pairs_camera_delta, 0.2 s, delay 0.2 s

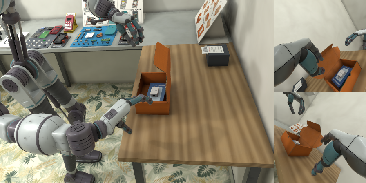R 1 94 941, 64 23 73, 47 -87 -14, 119, tips 21 -13 152, 30 130 154, 5 130 155. L -4 -235 1126, 51 84 15, -52 17 84, 25, tips 18 -21 152, 29 -66 155, 6 -67 153. Base. Camera 1531, -11 -78 -62

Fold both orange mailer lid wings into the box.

R: position x=+1 y=-38 z=-9 rotation rx=-6.2 ry=-13.1 rz=-6.8 grip=-25 thumb thumb_x=+0 thumb_y=+16 thumb_z=+1 index index_x=+0 index_y=-17 index_z=+1 middle middle_x=+0 middle_y=-13 middle_z=-1 | L: position x=+17 y=-6 z=+41 rotation rx=+14.8 ry=+3.8 rz=+13.5 grip=+21 thumb thumb_x=+4 thumb_y=-2 thumb_z=+1 index index_x=+1 index_y=-27 index_z=+0 middle middle_x=+0 middle_y=-25 middle_z=+1
